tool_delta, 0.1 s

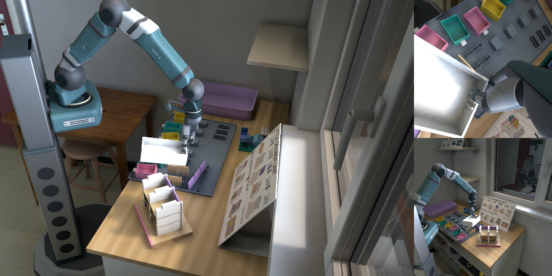R -36 770 1043, -4 80 -60, 10 61 79, 0, tips 34 52 118, 20 50 122, 6 40 64. Base. Camera 948, 3 56 83, 100 -5 0

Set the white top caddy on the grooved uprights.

R517438527501518528500t486506498i500495498m500500500 B500500500
